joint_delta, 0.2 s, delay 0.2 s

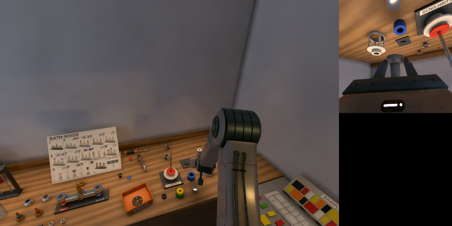R joints 19 36 7 120 6 -23 -8, 637 -140 175, 71 -17 -68, 23 97 0, 47. Torso joints 595. Base. Camera 14 135 838, 88 -15 -45, -16 -99 0

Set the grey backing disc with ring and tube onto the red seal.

R410439494468535589475491 B500500500
